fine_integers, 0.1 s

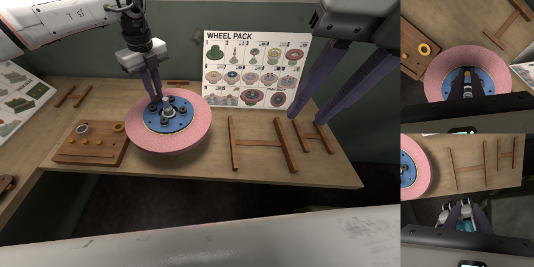R 300 -210 303, 0 0 -100, -42 -91 0, 35. L 562 110 148, 1 0 -100, 65 -76 1, 16. Base. Head -5 54. Camera 143 -7 484, 58 -6 -81, -9 -100 0
29994,-21050,30280,-30695,6685,-30,3509,56237,10971,14827,29452,10866,139,1648,0,0,0,-946,9433

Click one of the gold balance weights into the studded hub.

29984,-21058,30284,-30696,6685,-32,3509,56236,10971,13627,29449,10860,158,10,13,1,3,-961,9434
